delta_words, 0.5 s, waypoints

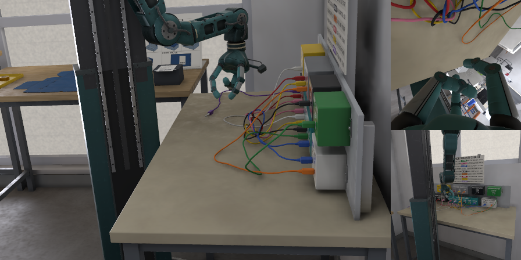R 65 418 1496, -30 77 -57, -35 -64 -68, 38, tips 0 30 106, 22 13 152, -22 13 153. Base. Camera 554, -2 33 94, 100 7 0

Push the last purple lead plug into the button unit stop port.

R left 1 away 4 tipaway 0 close 1t500500500i499500500m500500500 B393513364
